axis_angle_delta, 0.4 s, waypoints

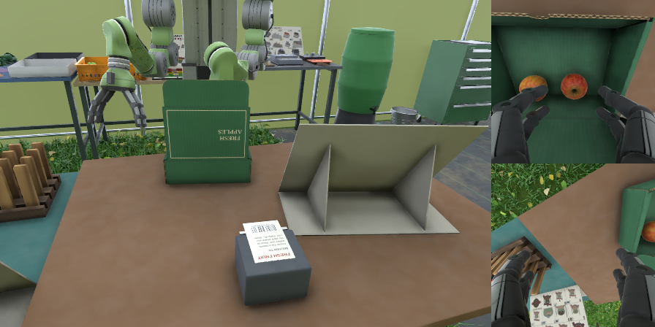R 580 -263 161, 33 -7 -94, 21 98 0, 126, tips 18 -74 146, 18 74 146, -18 74 147, -18 -74 147. L 625 47 96, 18 1 -98, -2 100 0, 77, tips 19 46 147, 18 -46 146, -18 -46 146, -18 46 146. Base. Camera 1497 42 486, -89 8 -45, 7 100 3

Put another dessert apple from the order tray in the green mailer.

right position: 0.0 0.0 0.0; gripper: 12.6; thumb: 0.0 -0.1 0.0; index: 0.0 0.0 0.0; ring: 0.0 0.0 0.0
left position: -7.6 0.6 4.2; rotation: 0.00 0.09 -1.00 3.5; gripper: 7.7; thumb: 0.0 0.0 0.0; index: 0.0 0.0 0.0; middle: 0.0 0.0 0.0; ring: 0.0 0.0 0.0
base: 0.0 0.0 0.0
